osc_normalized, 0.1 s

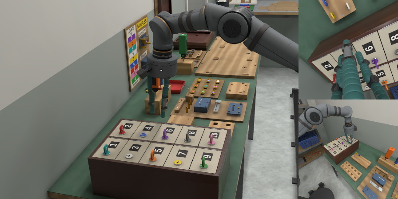R 683 9 187, 10 1 -100, -97 -24 -10, 35. Base. Camera 315 1107 755, 31 -85 -41, -95 -32 -6

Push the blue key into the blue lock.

[0.030, -0.154, -0.052, 0.009, -0.007, -0.055, 0.45, 0.000, 0.000, 0.000]
